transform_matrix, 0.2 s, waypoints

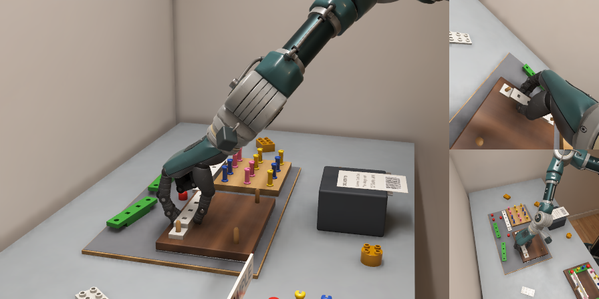R 344 -613 41, -1 -3 -100, 59 -81 2, 20, tips 15 29 124, 24 64 125, 6 64 125, -10 43 56, -22 42 51. Base. Camera 829 74 443, -60 -73 -33, -77 64 0
matrix: 0.805 0.593 -0.006 0.344 0.592 -0.805 -0.030 -0.613 -0.022 0.021 -1.000 0.041; gripper: 0.020; thumb: 0.015 0.029 0.124; index: 0.024 0.064 0.125; middle: 0.006 0.064 0.125; ring: -0.010 0.043 0.056; little: -0.022 0.042 0.051
base: 0.000 0.000 0.000

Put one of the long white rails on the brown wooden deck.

matrix: 0.805 0.593 -0.006 0.343 0.593 -0.805 -0.030 -0.613 -0.023 0.021 -1.000 0.040; gripper: 0.025; thumb: 0.015 0.026 0.124; index: 0.023 0.066 0.125; middle: 0.006 0.066 0.125; ring: -0.010 0.043 0.055; little: -0.021 0.042 0.051
